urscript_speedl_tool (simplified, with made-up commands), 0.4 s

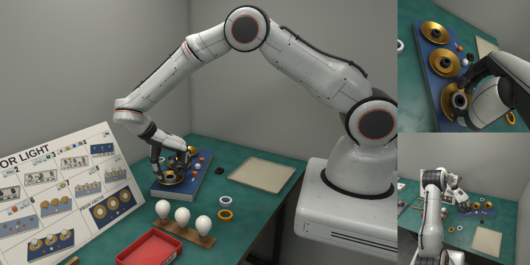R -109 529 925, 0 100 -1, 85 1 53, 44, tips 21 34 176, 34 100 178, 9 99 178, -14 57 92, -31 56 82. Base. Camera 594, 0 37 93, 100 1 0

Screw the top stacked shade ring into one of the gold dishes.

speedl(in_tool([0.004, -0.005, -0.001, 0.00, 0.01, -1.87]), a=5)
rq_move(169)
set_thumb([0.000, 0.000, 0.000])
set_index([0.000, 0.000, 0.000])
set_middle([0.000, 0.000, 0.000])
set_ring([0.000, 0.000, 0.002])
set_little([-0.001, -0.002, 0.003])
set_base([0.000, 0.000, 0.000])
